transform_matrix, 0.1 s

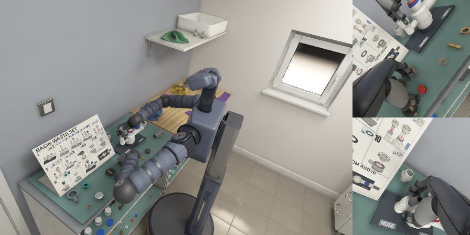R 534 26 135, 0 -1 -100, 96 -27 0, 34, tips 15 21 124, 24 71 126, 6 70 126, -10 43 56, -22 41 51. L 397 189 73, 0 0 -100, -87 50 0, 39, tips 15 -20 124, 24 -74 125, 6 -74 126, -10 -40 66, -21 -39 59. Base. Camera -96 983 1131, 23 -79 -57, -92 -37 14
right matrix: 0.273 0.962 -0.002 0.534 0.962 -0.273 -0.006 0.026 -0.007 0.000 -1.000 0.135; gripper: 0.034; thumb: 0.015 0.021 0.124; index: 0.024 0.071 0.126; middle: 0.006 0.070 0.126; ring: -0.010 0.043 0.056; little: -0.022 0.041 0.051
left matrix: -0.501 -0.865 0.005 0.397 -0.865 0.501 0.000 0.189 -0.002 -0.004 -1.000 0.073; gripper: 0.039; thumb: 0.015 -0.020 0.124; index: 0.024 -0.074 0.125; middle: 0.006 -0.074 0.126; ring: -0.010 -0.040 0.066; little: -0.021 -0.039 0.059
base: 0.000 0.000 0.000

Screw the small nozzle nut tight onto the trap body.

right matrix: -0.037 0.999 -0.001 0.534 0.999 0.037 0.002 0.027 0.002 -0.001 -1.000 0.135; gripper: 0.040; thumb: 0.015 0.018 0.124; index: 0.024 0.075 0.126; middle: 0.006 0.074 0.126; ring: -0.011 0.043 0.056; little: -0.021 0.041 0.051
left index: 0.024 -0.073 0.125
